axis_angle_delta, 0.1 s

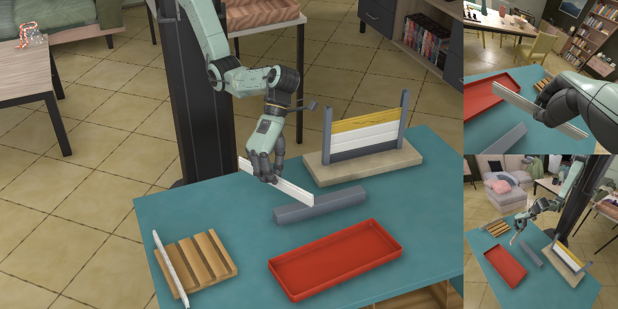R 697 236 978, 15 13 -98, 72 -70 2, 4, tips 20 44 148, 30 68 150, 8 67 150, -14 52 67. Camera 1800 155 1900, -80 -2 -61, 3 100 -7

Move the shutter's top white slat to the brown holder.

position: 2.8 -4.0 -2.1; rotation: -0.06 -0.03 -1.00 8.0; gripper: 0.0; thumb: 0.1 2.0 -0.7; index: -0.2 -1.0 -0.4; middle: -0.1 -1.2 -0.6; ring: 0.0 0.0 0.0
